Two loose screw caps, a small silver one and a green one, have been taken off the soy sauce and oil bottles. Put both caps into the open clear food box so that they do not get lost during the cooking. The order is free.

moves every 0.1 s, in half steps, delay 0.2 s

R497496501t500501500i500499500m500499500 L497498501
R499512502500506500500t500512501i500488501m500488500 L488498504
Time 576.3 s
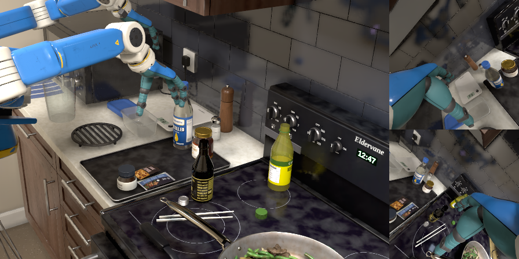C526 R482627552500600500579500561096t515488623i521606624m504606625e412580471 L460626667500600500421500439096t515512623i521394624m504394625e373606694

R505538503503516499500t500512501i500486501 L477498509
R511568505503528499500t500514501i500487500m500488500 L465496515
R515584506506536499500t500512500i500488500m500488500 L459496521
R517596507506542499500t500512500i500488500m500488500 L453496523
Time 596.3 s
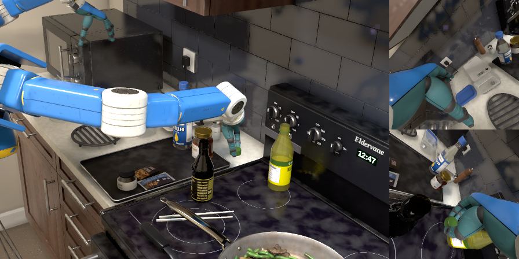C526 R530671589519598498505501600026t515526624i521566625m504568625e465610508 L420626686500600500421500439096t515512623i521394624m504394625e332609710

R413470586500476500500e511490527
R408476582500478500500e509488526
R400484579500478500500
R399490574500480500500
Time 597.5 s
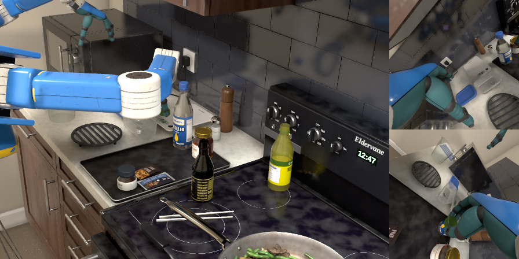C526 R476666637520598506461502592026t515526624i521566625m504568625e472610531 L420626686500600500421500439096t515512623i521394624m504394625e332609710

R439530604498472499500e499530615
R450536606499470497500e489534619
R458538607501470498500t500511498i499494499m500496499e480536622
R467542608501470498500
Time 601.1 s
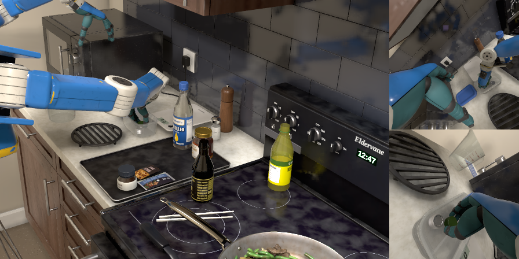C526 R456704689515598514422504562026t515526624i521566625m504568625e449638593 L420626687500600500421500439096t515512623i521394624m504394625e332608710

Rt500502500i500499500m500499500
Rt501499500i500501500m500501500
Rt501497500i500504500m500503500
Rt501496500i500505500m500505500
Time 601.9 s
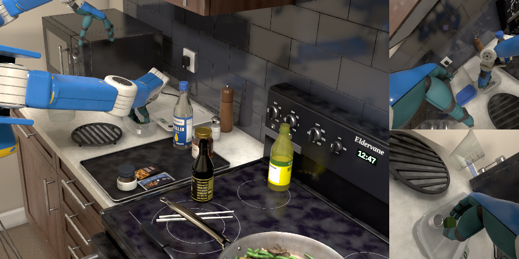C526 R456704689515598514422504562037t515521625i522572625m504573625e449638594 L420626687500600500421500439096t515512623i521394624m504394625e332609710

R498476496
R501452496499500497500
R501430496
R498410496i499501500
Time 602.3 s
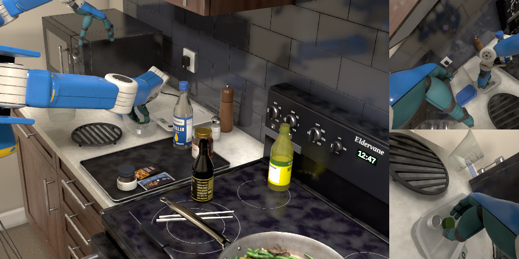C526 R456701689516598513422504562037t515521625i522573625m504573625e451635593 L420626687500600500421500439096t515512623i521394624m504394625e332608710

R490400490
R478396483t500496500i500504500m500504500
R463408470e536450462
R448420462t500495500i500505500m500505500
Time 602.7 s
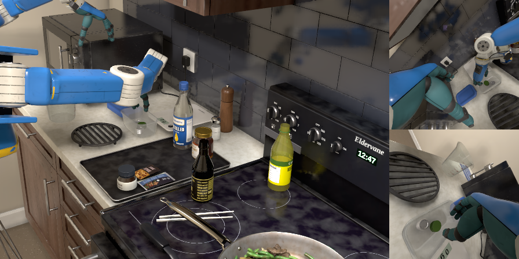C526 R455683688517598513422505562039t515520625i521574625m504574625e456626589 L420626687500600500421500439096t515512623i521394624m504394625e332608710

R448444460i500503500
R453458466
R473478479
R488490492
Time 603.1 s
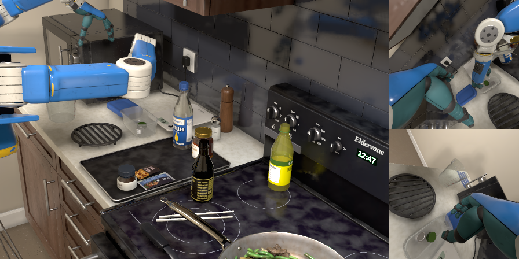C526 R445671682517598513422505562049t515515625i521579625m504579625e463619581 L419626687500600500421500439096t515512623i521394624m504394625e332609710

hold
R499498497
hold
hold
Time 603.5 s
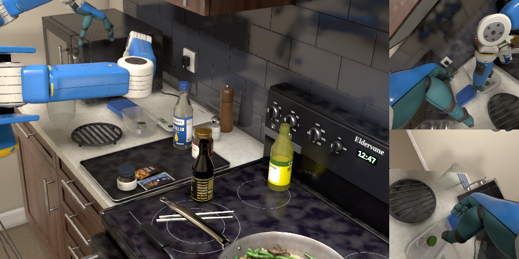C526 R444670681517598513422505562049t515515625i521579625m504579625e463618580 L420626687500600500421500439096t515512623i521394624m504394625e332609710

hold
hold
hold
hold
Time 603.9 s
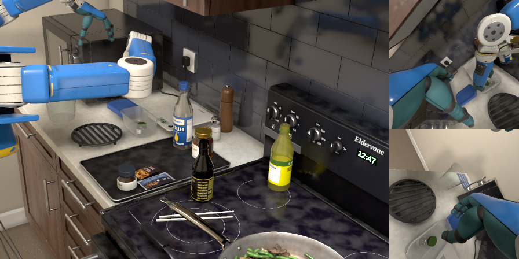C526 R444670681516598513422505562049t515515625i521579625m504579625e463618580 L420626687500600500421500439096t515512623i521394624m504394625e332609710

R499496497
hold
hold
hold
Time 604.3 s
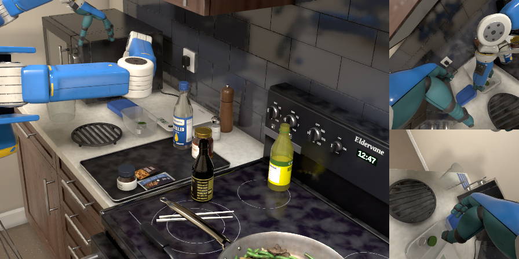C526 R444670681516598513422505562049t515515625i521579625m504579625e463618580 L420626687500600500421500439096t515512623i521394624m504394625e332609710

hold
hold
hold
hold
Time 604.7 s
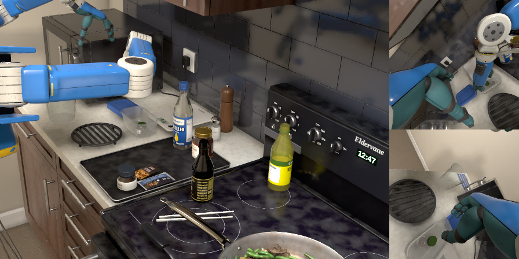C526 R444670681516598513422505562049t515515625i521579625m504579625e463618580 L420626687500600500421500439096t515512623i521394624m504394625e332609710

done
